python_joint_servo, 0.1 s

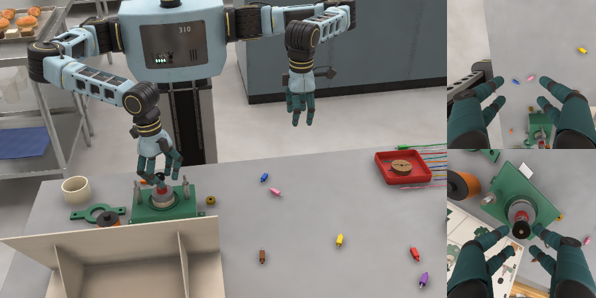R joints 100 24 -103 86 -83 73 110, 533 -47 157, 12 11 -99, -66 75 0, 34, tips 19 -26 131, 19 25 131, -19 20 130, -19 -21 130. L joints 114 75 -102 114 -80 98 39, 414 326 236, 0 0 -100, 100 0 0, 54, tips 19 35 131, 19 -35 131, -19 -35 131, -19 34 131. Torso joints 687. Base. Camera 1477 75 885, -82 3 -57, 8 99 -6
right.servo_j([1.746, 0.412, -1.798, 1.495, -1.455, 1.269, 1.920])
right.gripper.move(0.034)
right.move_thumb(0.019, -0.026, 0.131)
right.move_index(0.019, 0.025, 0.131)
right.move_middle(-0.019, 0.020, 0.130)
right.move_ring(-0.019, -0.021, 0.130)
left.servo_j([1.995, 1.313, -1.775, 1.998, -1.388, 1.712, 0.686])
left.gripper.move(0.054)
left.move_thumb(0.019, 0.035, 0.131)
left.move_index(0.019, -0.035, 0.131)
left.move_middle(-0.019, -0.035, 0.131)
left.move_ring(-0.019, 0.034, 0.131)
torso.move(0.687)
base.move(0.000, 0.000, 0.000)

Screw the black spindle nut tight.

right.servo_j([1.692, 0.423, -1.731, 1.457, -1.391, 1.309, 1.227])
right.gripper.move(0.033)
right.move_thumb(0.019, -0.025, 0.131)
right.move_middle(-0.019, 0.025, 0.131)
right.move_ring(-0.019, -0.024, 0.130)
left.move_ring(-0.019, 0.035, 0.131)
